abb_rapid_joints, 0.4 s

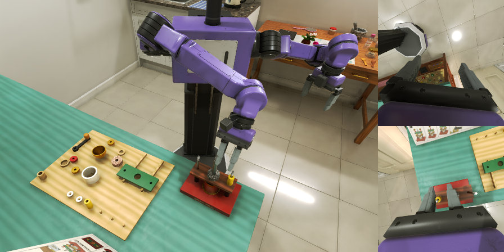R joints 122 -5 55 73 -52 -87 -53, 590 18 1031, 43 -26 -86, -52 -85 0, 30. L joints 134 113 71 137 -15 -159 37, 290 410 1051, 0 0 -100, 87 50 0, 94. Torso joints 759. Base. Camera 978 -98 1553, -72 1 -69, 0 100 2
T_ROB_R: MoveAbsJ [121.6,-5.4,55.3,73.2,-52.3,-86.7,-52.6], vmax, fine, tool0;
T_ROB_R: g_MoveTo 29.9;
T_ROB_L: MoveAbsJ [133.9,113.1,71.0,137.0,-15.2,-158.5,37.4], vmax, fine, tool0;
T_ROB_L: g_MoveTo 94.0;
Set_torso [758.5];
Set_base [0.0,0.0,0.0];

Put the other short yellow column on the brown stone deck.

T_ROB_R: MoveAbsJ [122.2,6.8,49.3,76.8,-54.6,-85.1,-53.0], vmax, fine, tool0;
T_ROB_R: g_MoveTo 41.9;
T_ROB_L: MoveAbsJ [133.7,112.9,71.3,136.9,-15.0,-158.6,37.5], vmax, fine, tool0;
Set_torso [757.7];
Set_base [0.2,0.0,0.0];
